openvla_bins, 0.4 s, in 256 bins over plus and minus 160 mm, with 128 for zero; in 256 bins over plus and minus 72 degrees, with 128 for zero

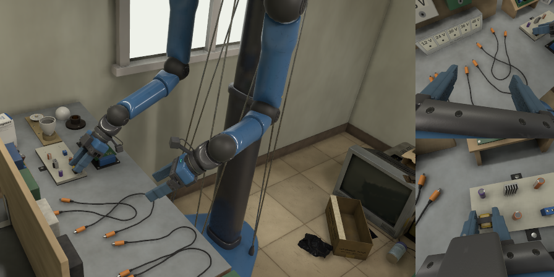R -449 94 1367, -64 77 -1, -60 -49 63, 27. L -148 132 1122, -83 48 27, 6 -42 91, 94. Base. Camera 901, 11 -84 -54

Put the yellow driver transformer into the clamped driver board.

129 121 123 128 128 128 62 128 128 128 128 128 128 255 128 128 128
